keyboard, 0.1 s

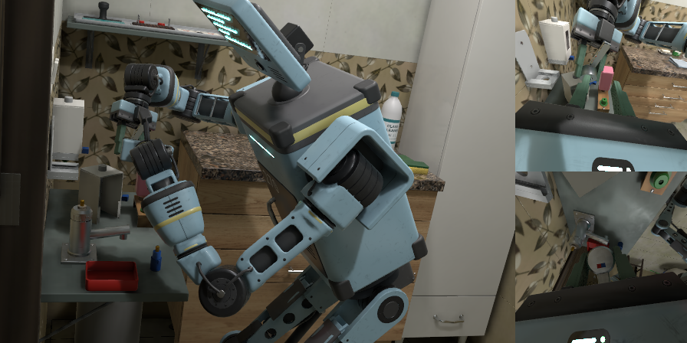R -264 465 1503, 0 84 -54, 79 33 52, 41. L -214 424 1426, -23 18 96, 97 9 22, 37. Base. Camera 1441, 4 30 95, 99 -14 0

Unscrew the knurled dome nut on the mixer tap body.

R> a10 r4 w4 i3 q5 j7 x10 L> a2 f8 w8 k4 e3 j4 z27
